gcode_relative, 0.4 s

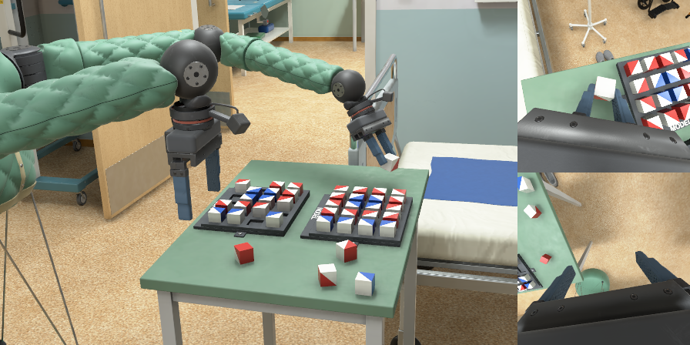R 846 -373 270, 0 0 -100, 0 -100 0, 110. L 1040 368 89, 52 -27 -81, -46 -89 0, 31. Camera 1277 -1334 695, -30 89 -35, 95 30 -5

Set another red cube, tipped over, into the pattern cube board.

T1 G91 G1 X0.4 Y0.2 Z-0.2
T2 G91 G1 X-53.1 Y-30.2 Z5.9 A6.0 B11.4 C-9.1 S21.1
